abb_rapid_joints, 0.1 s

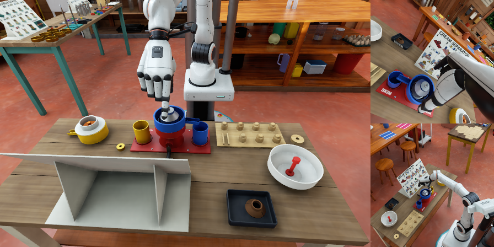R joints 22 -2 107 6 48 -44, 595 -139 944, 0 1 -100, 100 -2 0, 94, tips 22 -11 176, 22 147 177, 9 62 106, -14 58 94, -31 55 84. Torso joints 330. Camera 1170 -40 1328, -76 -5 -65, -5 100 -2
MoveAbsJ [21.7,-2.2,107.3,6.4,48.4,-43.9], vmax, fine, tool0;
g_MoveTo 94.5;
Set_thumb [21.8,-11.5,176.2];
Set_index [21.8,146.8,176.8];
Set_middle [9.0,61.7,105.9];
Set_ring [-14.4,57.5,93.6];
Set_little [-30.7,55.0,84.4];
Set_torso [330.0];

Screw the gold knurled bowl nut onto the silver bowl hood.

MoveAbsJ [23.6,-0.2,106.5,8.4,47.9,-46.9], vmax, fine, tool0;
g_MoveTo 76.4;
Set_thumb [21.3,2.3,176.7];
Set_index [21.3,135.3,178.4];
Set_middle [9.2,61.8,105.9];
Set_ring [-14.4,57.5,93.8];
Set_little [-30.1,55.1,84.0];
